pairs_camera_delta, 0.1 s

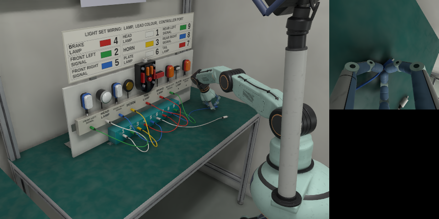R 313 -14 1772, 45 69 56, 74 6 -67, 7, tips 0 -12 132, 11 6 130, -9 6 132. Base. Camera 774, 2 -90 -44

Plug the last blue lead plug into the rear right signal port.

position x=+0 y=-17 z=-9 grip=-7 thumb thumb_x=+0 thumb_y=+3 thumb_z=-2 index index_x=+0 index_y=+1 index_z=+1 middle middle_x=+4 middle_y=-3 middle_z=-3 | base forward=+0 left=+0 turn_left=+0.0
